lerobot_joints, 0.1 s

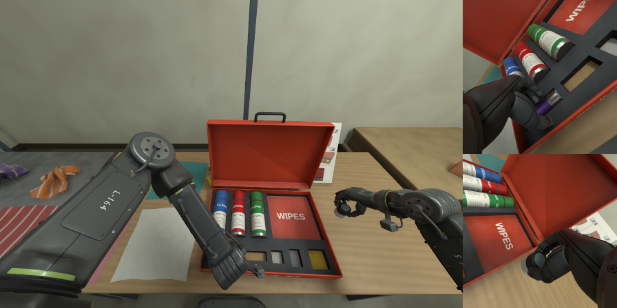R joints -24 53 29 123 -111 71 167, 389 -381 161, 0 0 -100, 91 42 0, 29, tips 13 18 104, 18 59 105, 4 60 105, -11 53 102, -23 55 92. L joints 89 0 -133 128 44 -81 138, 280 4 52, -19 10 -98, -98 4 19, 40, tips 12 -14 105, 18 -71 105, 3 -63 105, -10 -65 102, -23 -67 92. Torso joints 775. Base. Head 0 43. Camera 136 -2 651, 73 0 -68, 0 -100 0
{"right_j1.pos": -24.2, "right_j2.pos": 52.9, "right_j3.pos": 28.9, "right_j4.pos": 123.3, "right_j5.pos": -110.8, "right_j6.pos": 71.0, "right_j7.pos": 166.6, "right_grip.pos": 35, "right_thumb_x.pos": 13.3, "right_thumb_y.pos": 18.4, "right_thumb_z.pos": 104.3, "right_index_x.pos": 17.9, "right_index_y.pos": 59.4, "right_index_z.pos": 105.5, "right_middle_x.pos": 3.8, "right_middle_y.pos": 59.7, "right_middle_z.pos": 104.9, "right_ring_x.pos": -10.6, "right_ring_y.pos": 52.9, "right_ring_z.pos": 102.2, "right_little_x.pos": -22.8, "right_little_y.pos": 54.6, "right_little_z.pos": 91.8, "left_j1.pos": 88.9, "left_j2.pos": -0.4, "left_j3.pos": -132.6, "left_j4.pos": 127.8, "left_j5.pos": 44.4, "left_j6.pos": -80.7, "left_j7.pos": 138.2, "left_grip.pos": 50, "left_thumb_x.pos": 12.5, "left_thumb_y.pos": -14.0, "left_thumb_z.pos": 104.6, "left_index_x.pos": 17.8, "left_index_y.pos": -71.3, "left_index_z.pos": 105.3, "left_middle_x.pos": 3.5, "left_middle_y.pos": -62.7, "left_middle_z.pos": 104.7, "left_ring_x.pos": -10.1, "left_ring_y.pos": -65.1, "left_ring_z.pos": 102.0, "left_little_x.pos": -22.6, "left_little_y.pos": -67.0, "left_little_z.pos": 92.0, "t1.pos": 775.2, "forward.pos": 0.0, "left.pos": 0.0, "turn_left.pos": 0.0, "pan.pos": 0.0, "tilt.pos": 43.0}

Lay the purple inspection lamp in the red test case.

{"right_j1.pos": -24.2, "right_j2.pos": 52.9, "right_j3.pos": 28.8, "right_j4.pos": 123.2, "right_j5.pos": -110.9, "right_j6.pos": 71.0, "right_j7.pos": 166.6, "right_grip.pos": 17, "right_thumb_x.pos": 15.2, "right_thumb_y.pos": 39.5, "right_thumb_z.pos": 98.2, "right_index_x.pos": 17.2, "right_index_y.pos": 45.4, "right_index_z.pos": 101.6, "right_middle_x.pos": 4.2, "right_middle_y.pos": 51.8, "right_middle_z.pos": 102.3, "right_ring_x.pos": -10.6, "right_ring_y.pos": 52.8, "right_ring_z.pos": 102.2, "right_little_x.pos": -22.9, "right_little_y.pos": 54.5, "right_little_z.pos": 91.8, "left_j1.pos": 92.1, "left_j2.pos": 2.0, "left_j3.pos": -130.9, "left_j4.pos": 130.9, "left_j5.pos": 45.4, "left_j6.pos": -80.0, "left_j7.pos": 136.3, "left_grip.pos": 50, "left_thumb_x.pos": 12.4, "left_thumb_y.pos": -10.5, "left_thumb_z.pos": 104.6, "left_index_x.pos": 17.7, "left_index_y.pos": -68.5, "left_index_z.pos": 105.3, "left_middle_x.pos": 3.5, "left_middle_y.pos": -65.6, "left_middle_z.pos": 105.0, "left_ring_x.pos": -10.1, "left_ring_y.pos": -68.5, "left_ring_z.pos": 102.0, "left_little_x.pos": -22.7, "left_little_y.pos": -70.6, "left_little_z.pos": 92.0, "t1.pos": 775.4, "forward.pos": 0.0, "left.pos": 0.0, "turn_left.pos": 0.0, "pan.pos": -0.1, "tilt.pos": 43.0}
